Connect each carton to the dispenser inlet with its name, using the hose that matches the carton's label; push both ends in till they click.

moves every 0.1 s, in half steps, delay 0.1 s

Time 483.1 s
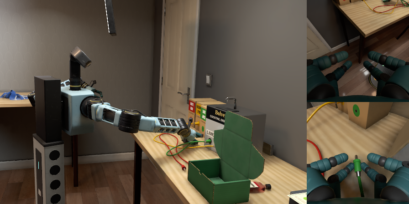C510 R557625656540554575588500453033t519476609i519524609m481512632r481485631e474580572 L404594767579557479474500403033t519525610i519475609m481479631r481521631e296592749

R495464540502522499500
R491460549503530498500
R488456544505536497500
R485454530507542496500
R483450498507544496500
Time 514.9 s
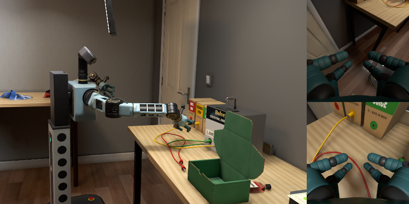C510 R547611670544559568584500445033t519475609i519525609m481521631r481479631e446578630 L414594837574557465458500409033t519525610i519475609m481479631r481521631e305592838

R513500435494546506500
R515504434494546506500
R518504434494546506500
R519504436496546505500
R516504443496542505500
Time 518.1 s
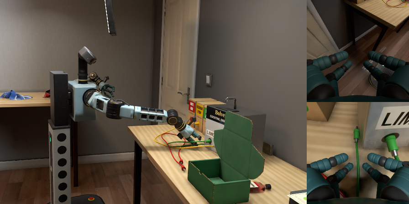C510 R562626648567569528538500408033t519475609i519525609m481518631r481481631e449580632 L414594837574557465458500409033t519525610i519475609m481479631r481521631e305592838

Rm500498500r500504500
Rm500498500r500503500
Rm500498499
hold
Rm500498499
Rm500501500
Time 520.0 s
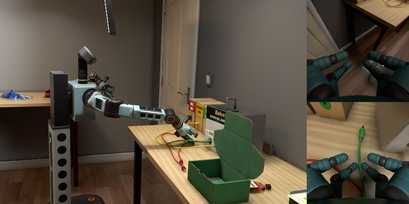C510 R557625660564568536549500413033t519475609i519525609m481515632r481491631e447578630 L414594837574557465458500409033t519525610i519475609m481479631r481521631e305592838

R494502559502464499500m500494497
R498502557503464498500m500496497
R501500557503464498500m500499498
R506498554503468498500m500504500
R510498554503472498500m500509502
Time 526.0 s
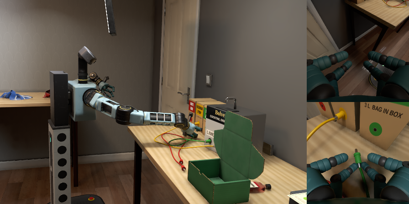C510 R562625689547553570583500444033t519475609i519525609m481514634r481493630e460589643 L414594837574557465458500409033t519525610i519475609m481479631r481521631e305592837

Rr500511496
hold
Rr500511497
hold
R499502503
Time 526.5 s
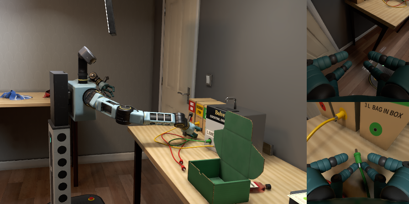C510 R562625689547553570583500444033t519475609i519525609m481515635r481494630e460589643 L414594837574557465458500409033t519525610i519475609m481479631r481521631e305592837

R499496503
R500490504500502500500r500510495
R500482504500506500500r500509494
R500476504500512500500r500506495
R499472505500520500500
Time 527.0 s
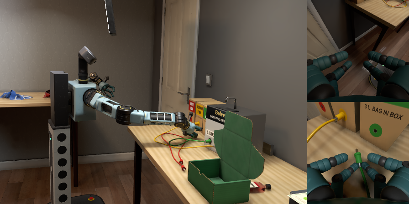C510 R563624690548553570582500443033t519475609i519525609m481515635r481495631e460589642 L415594837574557465458500409033t519525610i519475609m481479631r481521631e305592837

R501472506500528500500
R503478510500536500500
R504484511500540500500
R502488512500544500500
R502488515500546500500
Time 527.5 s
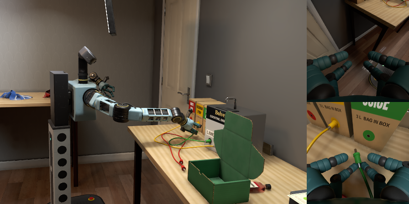C510 R564620691561554558569500428033t519475609i519525609m481514635r481493629e457585638 L414594837574557465458500409033t519525610i519475609m481479631r481521631e305592837

R502488515502546499500
R503486517502546499500
R503488514502546499500
R505486513500548500500
R507488512499548498500
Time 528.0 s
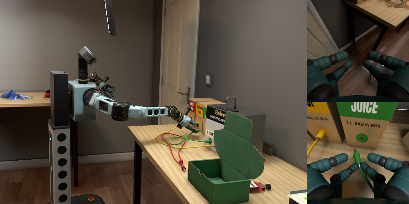C510 R565618693576554536543501410033t519475609i519525609m481514635r481494629e456584637 L414594837574557465458500409033t519525610i519475609m481479631r481521631e305592837

R507486512499546498500
R506488510501540497500
R502490508501532497500
R500492504500524500500
R501494502500516500500
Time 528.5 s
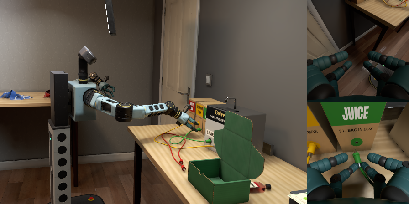C510 R566616695583554512514500401033t519475609i519525609m481514635r481494629e460586641 L414594837574557465458500409033t519525610i519475609m481479631r481521631e305592837

hold
hold
hold
hold
R500500500500502500500
R505498501500504500500
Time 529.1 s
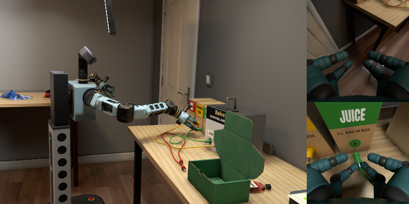C510 R567615695584554507508500400033t519475609i519525609m481515635r481494629e461587643 L414594837574557465458500409033t519525610i519475609m481479631r481521631e305592837

R513498502500508500500
R515496503500510500500
R515498503498510501500
R513496502498508501500
hold
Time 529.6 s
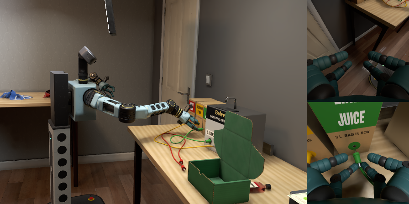C510 R569615696584554502503500400033t519475609i519525609m481515635r481494629e464588646 L414594837574557465458500409033t519525610i519475609m481479631r481521631e305592837

hold
R499498498
hold
hold
R503500501
R505500501
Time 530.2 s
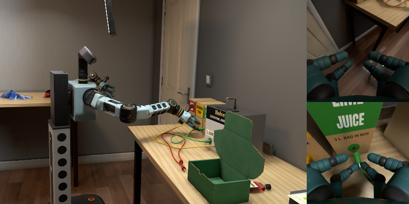C510 R571615696584555500501500400033t519475609i519525609m481515635r481494629e465588647 L414594837574557465458500409033t519525610i519475609m481479631r481521631e305592837

R506500503
R506498503
R508498502
R508498502
hold
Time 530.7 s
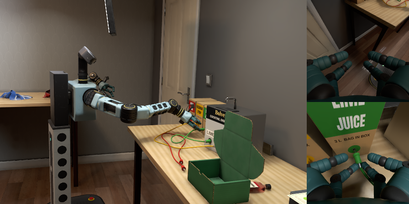C510 R572615696584555500501500400033t519475609i519525609m481515635r481495628e466588649 L414594837574557465458500409033t519525610i519475609m481479631r481521631e305592837

Rr500499502
Rr500499503
Rm500489497r500501503
Rm500490498
Rm500490498r500502502
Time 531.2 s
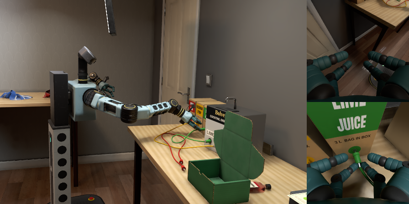C510 R572615696584555500501500400033t519475609i519525609m481514635r481493631e466589649 L414594837574557465458500409033t519525610i519475609m481479631r481521631e305592837

R502500499502496499500m500489498r500501501
R503502498502488499500
R503502498502482499500
R503502498499478498500
R504500500499476498500
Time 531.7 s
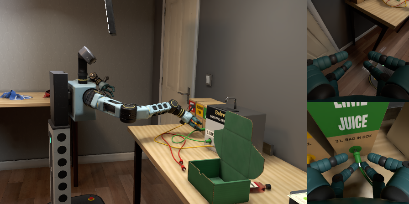C510 R572615696583555506507500400033t519475609i519525609m481514636r481494632e465588648 L414594837574557465458500409033t519525610i519475609m481479631r481521631e305592837

R505500501499476498500
R507498500502478499500
R508498502502480499500
Rr500501497
R506498503501492497500r500498498
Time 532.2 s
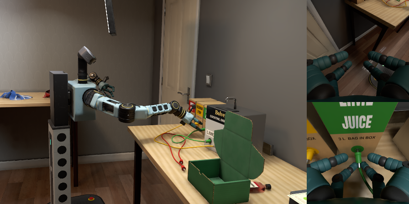C510 R573616696581555518522500402033t519475609i519525609m481514636r481493632e464587646 L414594836574557465458500409033t519525610i519475609m481479631r481521631e305592837

Rr500497498
Rr500500497
Rr500505496
Rr500510496
hold
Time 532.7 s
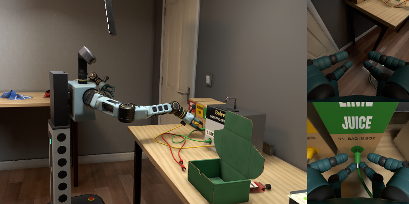C510 R573616696581555520524499403033t519475609i519525609m481511635r481489629e463587645 L414594836574557465458500409033t519525610i519475609m481479631r481521631e305592837

R500498504
R497500502
R497500502500498504500r500504501
R499500503499498510500r500506501
R502498503r500508500
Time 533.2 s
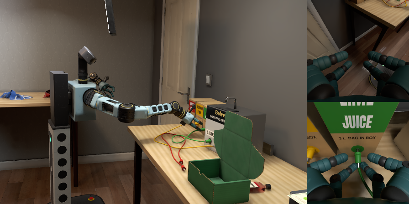C510 R573616696581555520524500403033t519475609i519525609m481512636r481492630e463587645 L414594836574557465458500409033t519525610i519475609m481479631r481521631e305592837

R505498504501500506500r500510499
R508498502512500505500r500510497
R512498500522500506500r500510495
R512500498529500506500
R512500498532500507500
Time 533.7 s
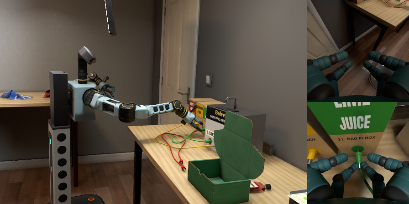C510 R573615696577559524524507403033t519475609i519525609m481514636r481496631e464587646 L414594836574557465458500409033t519525610i519475609m481479631r481521631e305592837

R512502500525498504500r500496499
Rr500493499
Rr500492499
Rr500493499
Rr500497500
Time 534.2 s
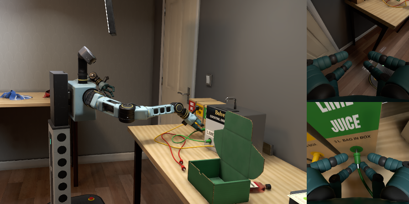C510 R574616695575558532524520405033t519475609i519525609m481511635r481489629e464587646 L414594836574557465458500409033t519525610i519475609m481479631r481521631e305592837

R502498503m500493498r500504501
Rm500494498r500507501
Rm500494499
Rm500494499r500503500
Rm500493498
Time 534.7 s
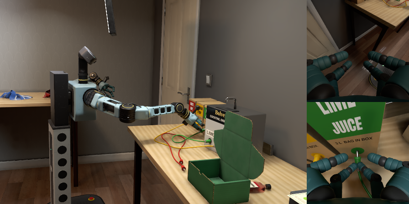C510 R575616696575557532525521405033t519475609i519525609m481505634r481492631e464587646 L414594837574557465458500409033t519525610i519475609m481479631r481521631e305592837

Rm500494498
hold
hold
hold
hold
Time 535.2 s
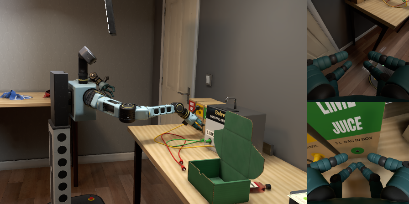C510 R575616696575557532524521405033t519475609i519525609m481503634r481491631e464587646 L414594837574557465458500409033t519525610i519475609m481479631r481521631e305592837

hold
hold
hold
Rm500508500r500489500
hold
Rm500508500r500490500
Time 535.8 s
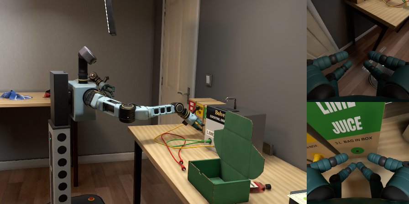C510 R575616696575557532524521405033t519475609i519525609m481506634r481487631e464587646 L414594837574557465458500409033t519525610i519475609m481479631r481521631e305592837

Rm500508499
Rm500509499
Rm500511500
Rm500513500
Rm500514500
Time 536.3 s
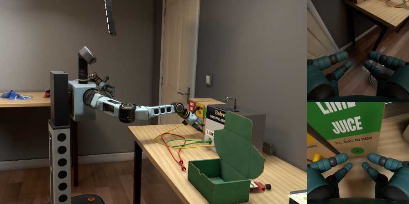C510 R575616696575557532524521405033t519475609i519525609m481519634r481479631e464587646 L414594837574557465458500409033t519525610i519475609m481479631r481521631e305592837

Rm500514500
Rm500515499
Rm500515499
Rm500514498
Rm500511498
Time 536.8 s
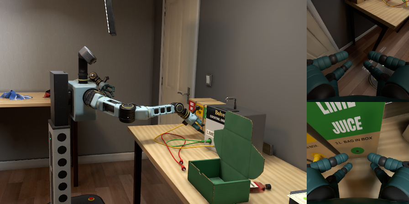C510 R575616696575557532524521405033t519475609i519525609m481540633r481479631e464587646 L414594837574557465458500409033t519525610i519475609m481479631r481521631e305592837

hold
R495498499
R486496496497498499500
R477492492492496498500
R466490485487494494500
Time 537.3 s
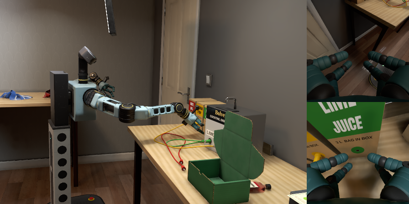C510 R574616696575557532525520405033t519475609i519525609m481548631r481479631e463587646 L415594837574557465458500409033t519525610i519475609m481479631r481521631e305592837

R462488473484490493500
R463490459483488491500
R473492444485484490500
R484496431488484491500
R494500425488484491500
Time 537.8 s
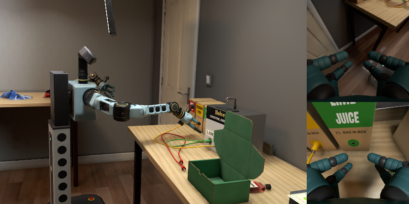C510 R567614689576556532533508406033t519475609i519525609m481549631r481479631e457584638 L414594837574557465458500409033t519525610i519475609m481479631r481521631e305592837

R498500428491484492500
R500500440492488493500
R499498454495490496500
R499498470496494498500
hold
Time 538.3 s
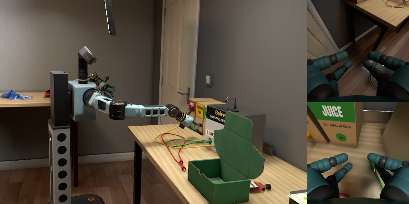C510 R567614677576555535542501409033t519475609i519525609m481549631r481479631e452581634 L414594836574557465458500409033t519525610i519475609m481479631r481521631e305592837

hold
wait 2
R503504501
R509510499
R519520501
R525528499
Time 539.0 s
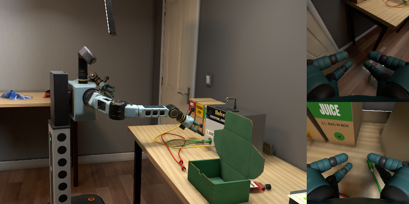C510 R568615675576555536543500410033t519475609i519525609m481549631r481479631e452582634 L414594837574557465458500409033t519525610i519475609m481479631r481521631e305592837

R525534499
R521536500
R511534499
R503530501
R499522498
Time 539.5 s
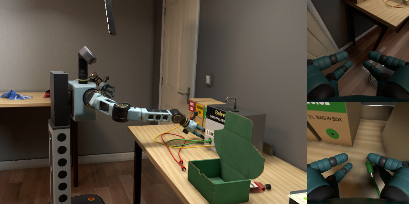C510 R573622675576555536543500410033t519475609i519525609m481549631r481479631e456585638 L415594837574557465458500409033t519525610i519475609m481479631r481521631e305592837

R497516499
hold
hold
hold
hold
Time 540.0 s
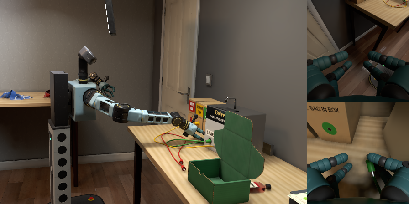C510 R573625675576555536543500410033t519475609i519525609m481549631r481479631e457586638 L414594837574557465458500409033t519525610i519475609m481479631r481521631e305592837

Rm500483500
Rm500480500
Rm500481500
Rm500484500
Rm500486500
hold
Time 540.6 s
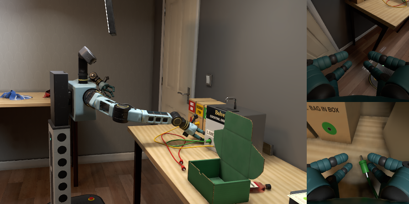C510 R573625675576555536543500410033t519475609i519525609m481529632r481479631e457586638 L414594837574557465458500409033t519525610i519475609m481479631r481521631e305592837

hold
hold
hold
hold
hold
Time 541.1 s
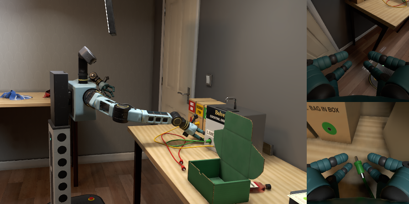C510 R573625675576555536543500410033t519475609i519525609m481519632r481479631e457586638 L414594837574557465458500409033t519525610i519475609m481479631r481521631e305592837

R494500501500486500500
R489500504500474500500
R485498506500462500500
R485498506500458500500m500499499
R489498504502456499500m500498498e523510524
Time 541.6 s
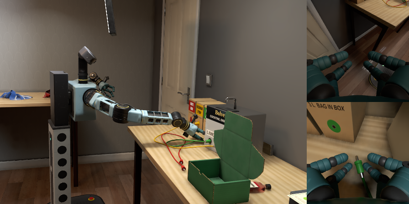C510 R571625675571555544553500415033t519475609i519525609m481519632r481479631e457587639 L414594837574557465458500409033t519525610i519475609m481479631r481521631e305592837

R489498501502460499500m500497498
R492498502502470499500r500499500
Rm500500501
Rm500501501
hold
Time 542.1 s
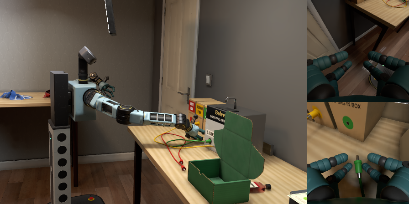C510 R570625676558554561572500431033t519475609i519525609m481517630r481479631e461589643 L415594837574557465458500409033t519525610i519475609m481479631r481521631e305592837

hold
R497500499500496500500
R497502499500494500500
R497502499499494498500
Rm500501501
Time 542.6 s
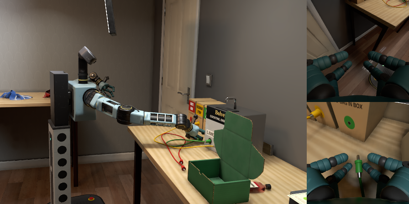C510 R569625676557554562574500432033t519475609i519525609m481518631r481479631e462589644 L414594837574557465458500409033t519525610i519475609m481479631r481521631e305592837

R498502501500498500500r500501500
hold
hold
Rm500501500
R500500500
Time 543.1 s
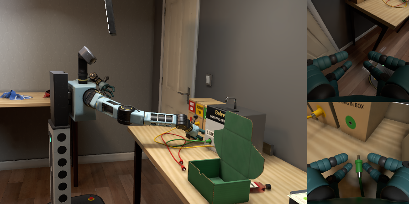C510 R569625676556554563575500434033t519475609i519525609m481518631r481479631e462589645 L414594837574557465458500409033t519525610i519475609m481479631r481521631e305592837

Rr500499500
R500498500
Rm500501500
hold
hold
Rm500501500
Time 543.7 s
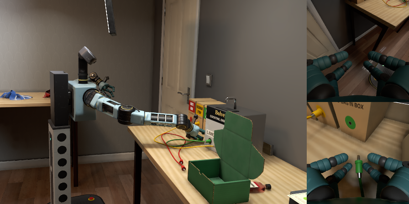C510 R569625676556554563575500434033t519475609i519525609m481518631r481479631e462589645 L415594837574557465458500409033t519525610i519475609m481479631r481521631e305592837

Rm500502500r500508500
Rm500495500r500510500
Rr500511500
R497498499
Rm500494500r500506500
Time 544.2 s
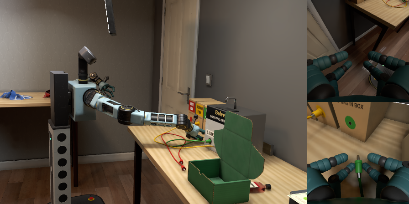C510 R569625676556554563575500434033t519475609i519525609m481517631r481486631e462589645 L414594837574557465458500409033t519525610i519475609m481479631r481521631e305592837

Rm500492499r500508499
Rm500490498r500511497
Rm500489497r500513496
Rm500488495r500515494
Rm500487494r500516493
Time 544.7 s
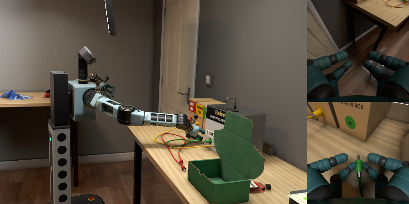C510 R569625676556554563575500434033t519475609i519525609m481516633r481488633e462589645 L414594837574557465458500409033t519525610i519475609m481479631r481521631e305592837

Rm500488495r500515493
hold
hold
R498494501
R497486502
